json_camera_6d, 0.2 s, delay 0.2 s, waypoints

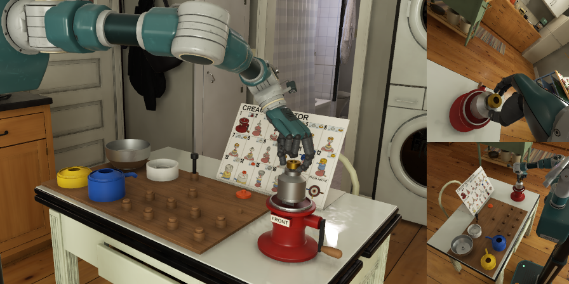R 194 52 1037, -3 96 27, 67 22 -70, 41, tips 15 19 124, 24 75 126, 7 74 125, -10 40 62, -22 39 57. Camera 1329, 2 -96 -27
{"arm": {"position": [0.194, 0.052, 1.037], "rotation": [0.737, -0.162, 0.656, 0.675, 0.221, -0.704], "gripper": 0.041, "thumb": [0.015, 0.019, 0.124], "index": [0.024, 0.075, 0.126], "middle": [0.007, 0.074, 0.125], "ring": [-0.010, 0.040, 0.062], "little": [-0.022, 0.039, 0.057]}}

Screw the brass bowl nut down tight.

{"arm": {"position": [0.193, 0.052, 1.037], "rotation": [-0.013, -0.274, 0.962, 1.000, 0.022, 0.020], "gripper": 0.040, "thumb": [0.015, 0.019, 0.124], "index": [0.024, 0.075, 0.126], "middle": [0.007, 0.075, 0.125], "ring": [-0.010, 0.040, 0.065], "little": [-0.021, 0.039, 0.060]}}
